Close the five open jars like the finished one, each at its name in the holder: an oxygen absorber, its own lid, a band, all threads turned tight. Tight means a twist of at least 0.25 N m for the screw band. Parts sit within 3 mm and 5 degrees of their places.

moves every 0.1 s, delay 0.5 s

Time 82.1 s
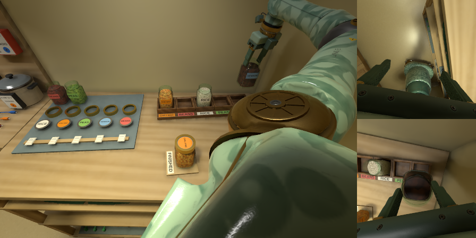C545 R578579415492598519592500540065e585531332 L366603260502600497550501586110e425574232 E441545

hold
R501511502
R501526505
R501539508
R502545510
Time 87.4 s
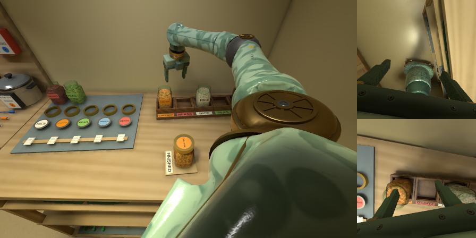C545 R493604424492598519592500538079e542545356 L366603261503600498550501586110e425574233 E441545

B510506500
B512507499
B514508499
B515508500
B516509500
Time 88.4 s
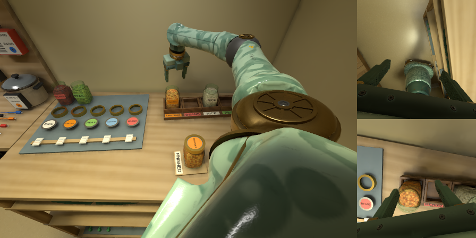C545 R493604424492598519592500538079e541545356 L366603261503600498550501586110e425574233 E441545

B523513499
B524513499
B525514500
R500500500 B526514500
B526515499
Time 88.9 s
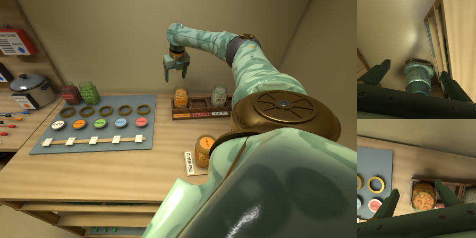C545 R493604424492598519592500538079e541545356 L366603260503600498550501586110e424574233 E441545

B527515499
B528516499
B528516500
B528516500
B529516499
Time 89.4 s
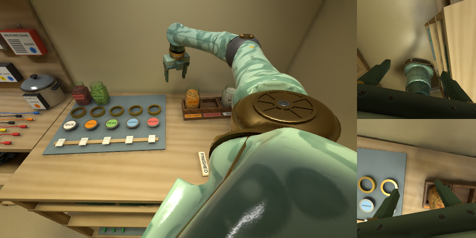C545 R493604424492598519592500538079e541545356 L366603261503600498550501586110e424574233 E441545

B529516499
B530516499
B530517500
B530517500
B529517499
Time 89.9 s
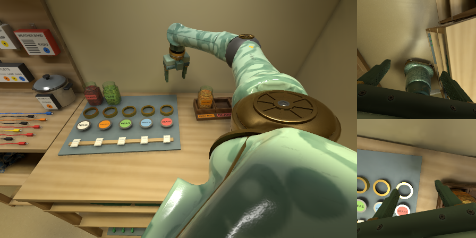C545 R493604424492598519592500538079e540545356 L366603261503600498550501586110e424574233 E441545

B529516499
B529516499
B529516500
B529517500
B529516499
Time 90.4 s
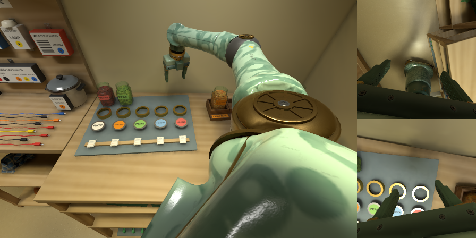C545 R493604424492598519592500538079e541545356 L366603261503600498550501586110e424574233 E441545

B528515499
B527515499
B526515500
B526515500
B525514500
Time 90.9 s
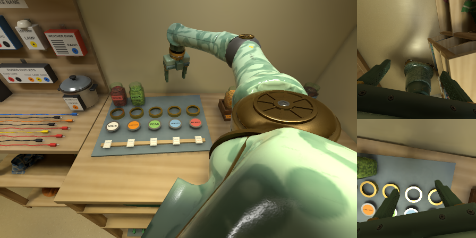C545 R493604424492598519592500538079e541545356 L366603261503600498550501586110e424574233 E441545

B524514499
B523513499
B522512499
B521511500
B520511500
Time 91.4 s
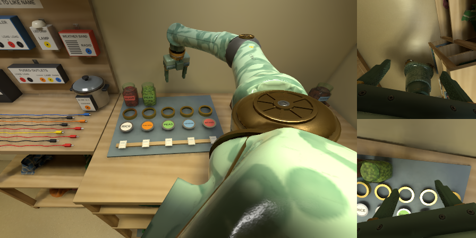C545 R493604424492598519592500538079e541545356 L366603261503600498550501586110e424574233 E441545

B519511500
B518510499
B516509499
B515509500
B514508500
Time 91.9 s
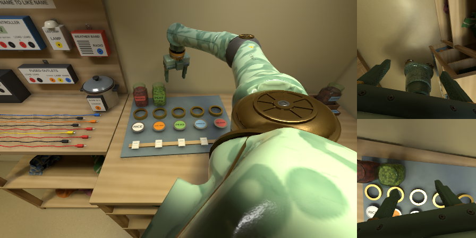C545 R493604424492598519592500538079e541545356 L366603261503600498550501586110e424574233 E441545

B512507500
B511506500
B510505500
B508504499
B506504500
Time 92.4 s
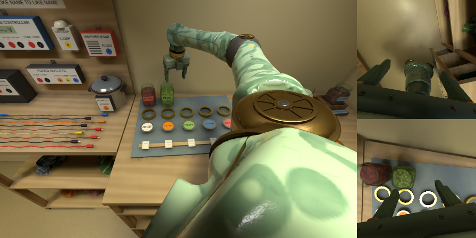C545 R493604424492598519592500538079e541545356 L366603261503600498550501586110e425574233 E441545

B504503500
B503502500
hold
hold
hold
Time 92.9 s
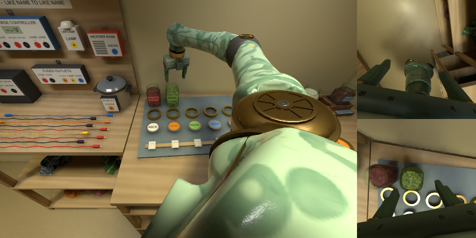C545 R493604424492598519592500538079e542545356 L366603261503600498550501586110e426574232 E441545

hold
hold
hold
R498507498
R496514497
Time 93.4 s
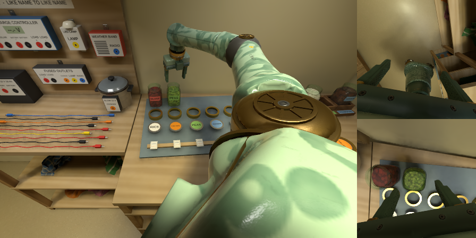C545 R493604424492598519592500538079e542545356 L366603261503600498550501586110e426574233 E441545

R495517497
R496515498
R497514500
R498513503
R498513505
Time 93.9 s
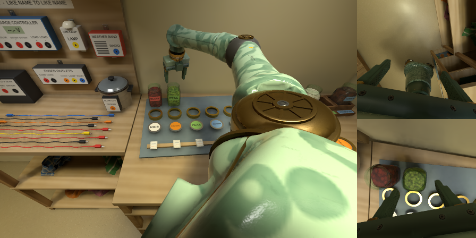C545 R492607423492598519592500538079e541546356 L366603261503600498550501586110e426574233 E441545

R498512505
R499507503
hold
hold
R500499499501500500475
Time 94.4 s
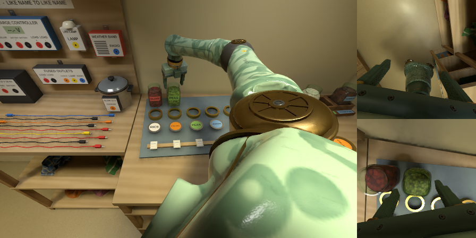C545 R490615424492598519592500538079e538549357 L366603261503600498550501586110e426574233 E441545

hold
R500499500500500500500
hold
R500499499
hold
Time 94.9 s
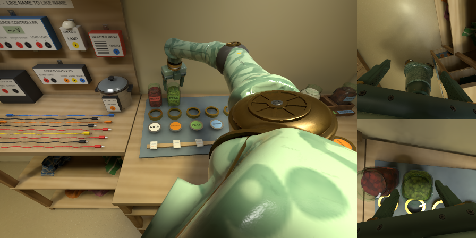C545 R490617425492598519592500538074e536550357 L366603261503600498550501586110e426574233 E441545

hold
R502490499
R505481499
R516474496
R530472493
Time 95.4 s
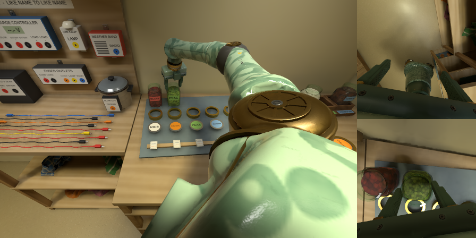C545 R490617425492598519592500538065e537550356 L366603261503600498550501586110e426574233 E441545

R541471491
R545472490
R545472490
R545472490500499500500
R546472490
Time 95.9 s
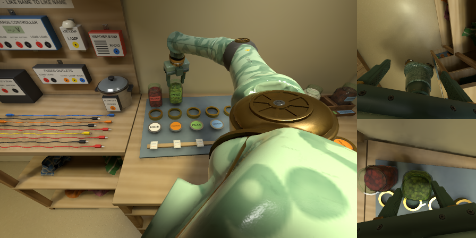C545 R497609423492598519592500538065e545546355 L366603260503600497550501586110e426574232 E441545

R546473490
R546472490
R546472490e527495482
R545472490500499500500e524498482
R543474491
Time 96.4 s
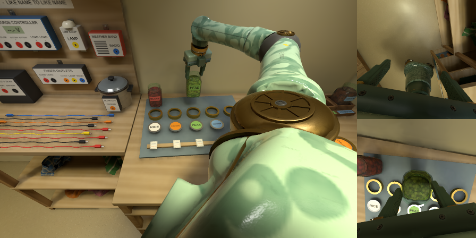C545 R521595418492598519592500539065e566540348 L366603260503600498550501586110e426574232 E441545

R536478493
R526484494
R513490496
hold
hold
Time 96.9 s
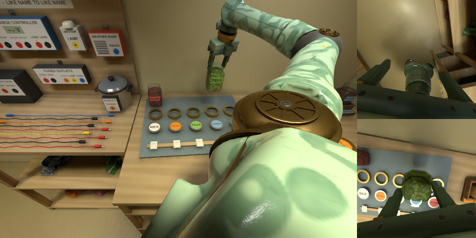C545 R544582414492598518592500540065e579537338 L366603260503600498550501586110e426574232 E441545

hold
hold
B498499500
B495497500
B492495500
B489494500
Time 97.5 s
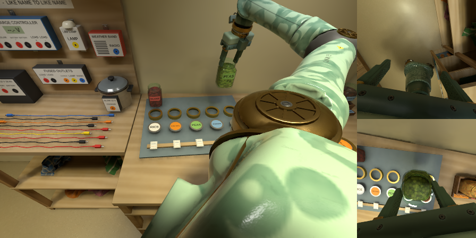C545 R551578412492598519592500540065e582536336 L366603260503600497550501586110e426574232 E441545

B485492500
B482490500
B479488500
B476486500
B473485500
B471483500
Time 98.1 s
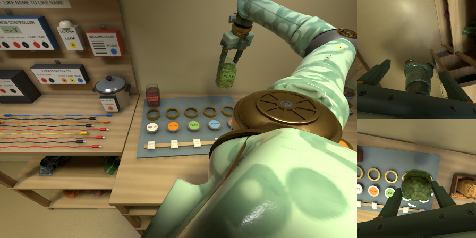C545 R551578412492598519592500540065e584536335 L366603260503600497550501586110e427574232 E441545

B468482501
B466481501
B464480500
B463479500
B460477500
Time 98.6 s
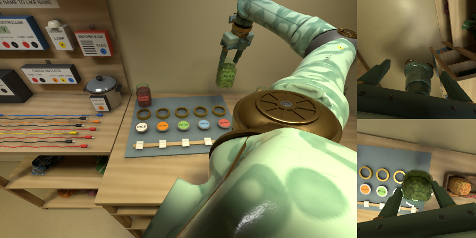C545 R551578412492598519592500540065e584536335 L366603260503600497550501586110e428574232 E441545

B459477500
B458476500
B457476501
B456475501
B456475500
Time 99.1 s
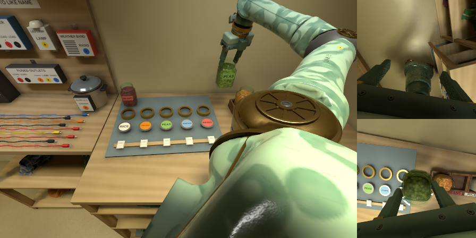C545 R551578412492598519592500540065e585536336 L366603260503600498550501586110e428574232 E441545

B456475500
B456475500
B456475500
B457476500
B459477501
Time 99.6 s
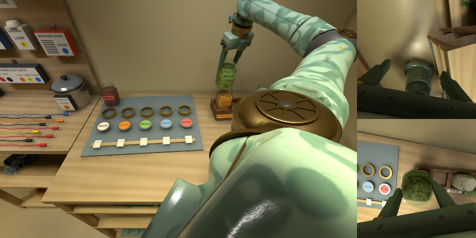C545 R551578412492598519592500540065e585536336 L366603261503600498550501586110e428574233 E441545

B460477500
B461477500
B463479500
B464480501
B467482500
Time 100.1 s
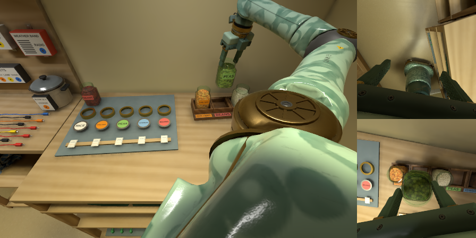C545 R551578412492598519592500540065e584536336 L366602260502600497550501586110e428574232 E441545

B469483500
B472484500
B474485500
B477487500
B480489500
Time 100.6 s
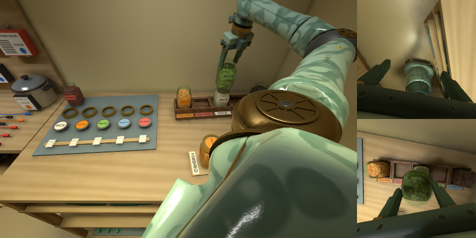C545 R551578412492598519592500540065e584536335 L366603260502600497550501586110e427574232 E441545

B484490500
B486492500
B490494501
B493496500
hold
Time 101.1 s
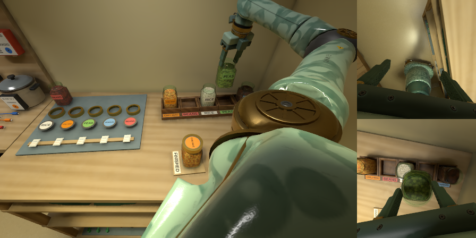C545 R551578412492598519592500540065e583536335 L366602260502600497550501586110e426574232 E441545

hold
hold
hold
hold
R501499499
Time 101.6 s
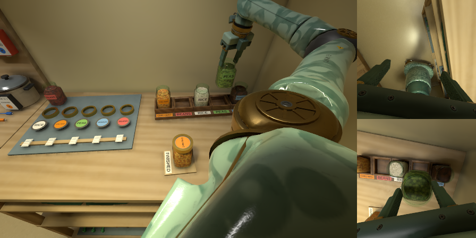C545 R551578412492598519592500540065e582536336 L366603260502600498550501586110e425574232 E441545

R500511502
R500525507
R500538511499500500500
R501545512
R501540510
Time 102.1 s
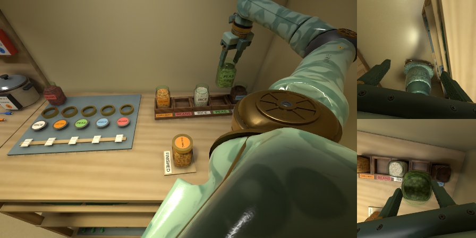C545 R551578412492598519592500540065e582536336 L366603260503600497550501586110e426574232 E441545

R501530507
R500520503
R500516499
R500515498
R500515498499500500500
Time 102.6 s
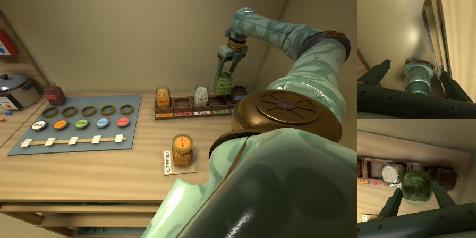C545 R551597418492598518592500540065e578539339 L366603260503600497550501586110e426574232 E441545

R500513499
R500512499
R500506498
R500500498
hold
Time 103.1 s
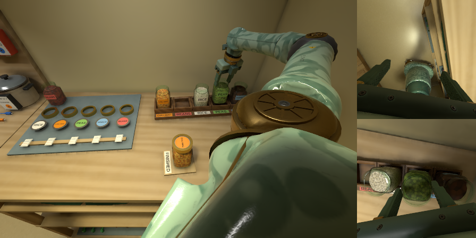C545 R552609420492598519592500540065e576540341 L366603261503600498550501586110e426574232 E441545

hold
R500501499500500500514
hold
hold
hold
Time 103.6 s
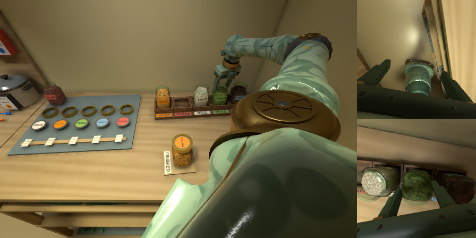C545 R552613420492598518592500540065e575540342 L366603261503600498550501586110e426574233 E441545

R500498500
R500488500
R499479500
R493479500
R483484500
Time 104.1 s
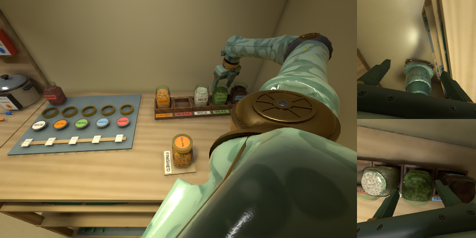C545 R552614419492598518592500540079e575540342 L366603261503600498550501586110e426574233 E441545

R468491501
R456495501500501500500
R450498501
R449498502
R448499502
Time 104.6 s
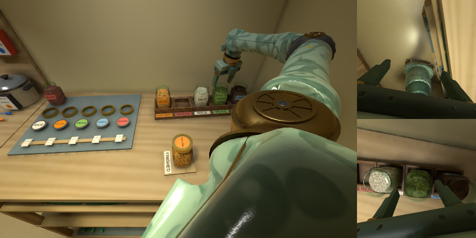C545 R549606420492598518592500540079e575539342 L366603261503600498550501586110e426574233 E441545

R448499502501500500500
R448499502
R448498501
R449498501e464501512
R452499502501501500500
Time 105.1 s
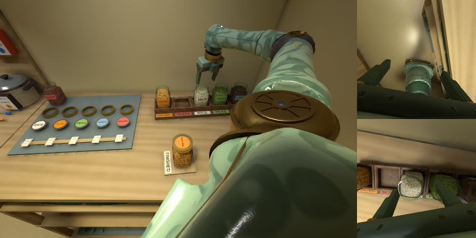C545 R525604420492598518592500539079e564541349 L366603261503600498550501586110e426574233 E441545

R462498502
R474499500
R487499500
hold
hold
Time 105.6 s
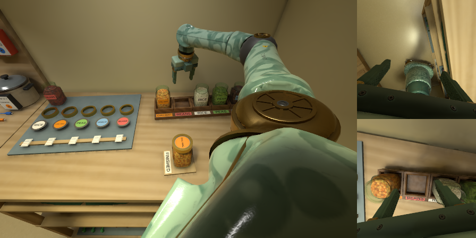C545 R497604421492598518592500539079e545543356 L366603261503600498550501586110e426574233 E441545

R500499499
hold
B501500500
B502501500
B503502500
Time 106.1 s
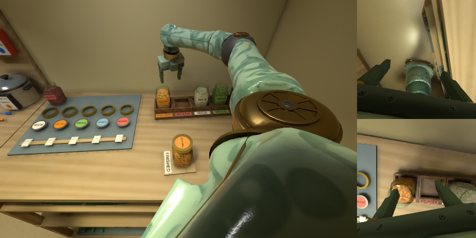C545 R487604422492598519592500538079e539544357 L366603261503600498550501586110e426574233 E441545

B504503500
B506504500
B508504500
B509505500
B510506500
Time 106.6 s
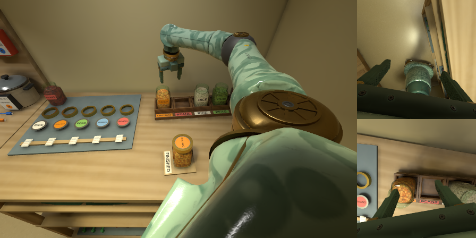C545 R487604421492598519592500538079e539544357 L366603261503600498550501586110e425574232 E441545

B511507500
B512507500
B514508500
B515509500
R500500500 B516509500
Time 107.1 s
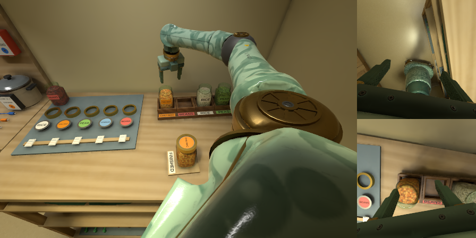C545 R487604421492598519592500538079e538544356 L366603260503600498550501586110e425574232 E441545

B517510500
B518511499
B519511499
B521512500
B521512500
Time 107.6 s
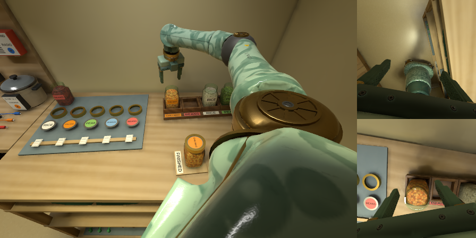C545 R487604421492598519592500538079e538544357 L366603261503600498550501586110e425574232 E441545

B522513500
B523514500
B524514500
B525514500
B525515500
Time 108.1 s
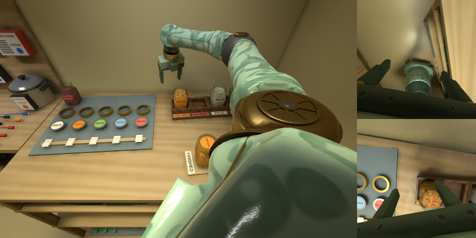C545 R487604422492598519592500538079e538544357 L366603261503600498550501586110e424574233 E441545

B526516500
B527516500
B527515499
B528516499
B529517500
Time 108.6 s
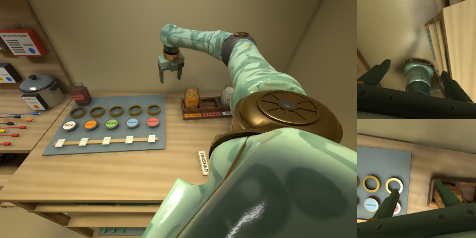C545 R487604422492598519592500538079e537544357 L366603261503600498550501586110e424574233 E441545

B529517500
B529517500
B529517500
B529517500
B529517500
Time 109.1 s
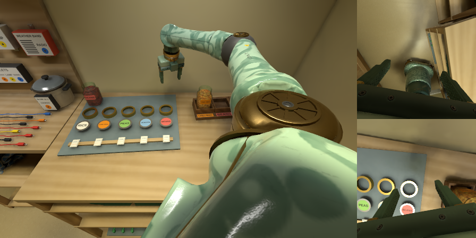C545 R487604421492598519592500538079e537544356 L366603260503600497550501586110e423574232 E441545

B530517500
B530518499
B530518499
B529517500
B529517500
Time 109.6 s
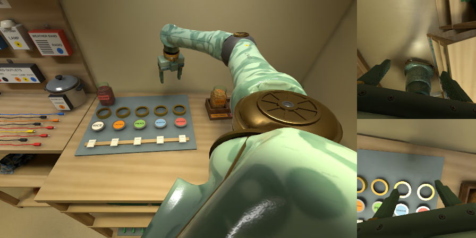C545 R487604422492598519592500538079e537544357 L366603261503600498550501586110e424574233 E441545

B529517500
B529517500
B528516500
B528516500
B527516500
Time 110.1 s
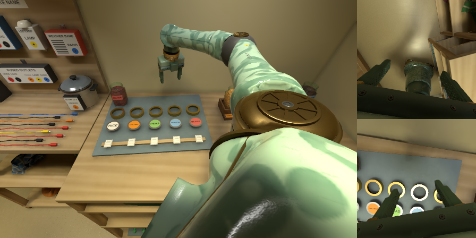C545 R487604422492598519592500538079e537544357 L366603261503600498550501586110e424574233 E441545

B527516499
B526515499
B526515500
B525515500
B524514500
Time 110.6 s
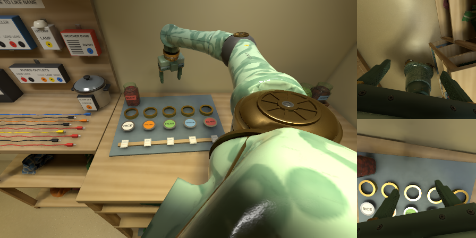C545 R487604422492598519592500538079e537544357 L366603261503600498550501586110e424574233 E441545

B523514500
B522513500
B521512500
B521512500
B520512500
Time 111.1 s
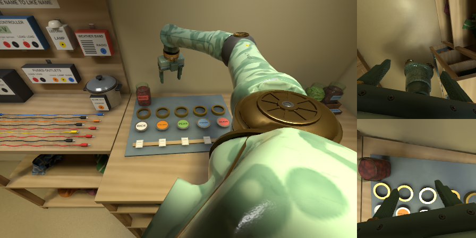C545 R487604422492598519592500538079e538544357 L366603261503600498550501586110e424574233 E441545

B518511500
B517510500
B516509499
B515509499
B514508500
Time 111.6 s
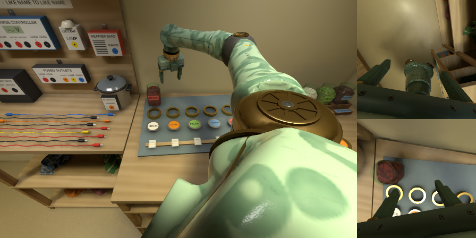C545 R487604422492598519592500538079e538544357 L366603261503600498550501586110e424574232 E441545

B513507500
B511507500
B510506500
B509505500
B508504500
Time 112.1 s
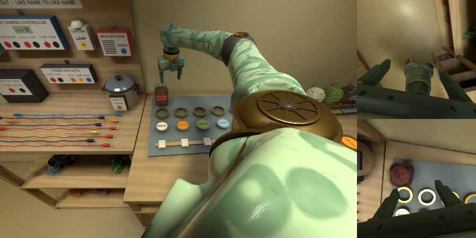C545 R487604421492598519592500538079e538544357 L366603261503600498550501586110e425574232 E441545

B506504500
B505503500
B503502500
B502501500
hold
